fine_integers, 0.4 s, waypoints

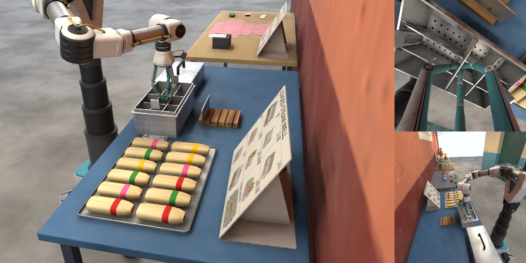R 420 -85 97, -2 2 -100, 16 -99 -2, 0, tips 0 -7 199, 4 3 199, -5 3 199. Base. Camera 1038 -1284 689, -33 81 -49, 93 37 -1
42046,-8548,9730,-31080,-2566,232,0,0,-692,19933,396,283,19893,-490,270,19852,0,0,0

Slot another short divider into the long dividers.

42073,-8607,8905,-31069,-2569,193,1514,100,1163,19127,-1053,-1178,19085,882,-1089,19095,-1,-22,-1
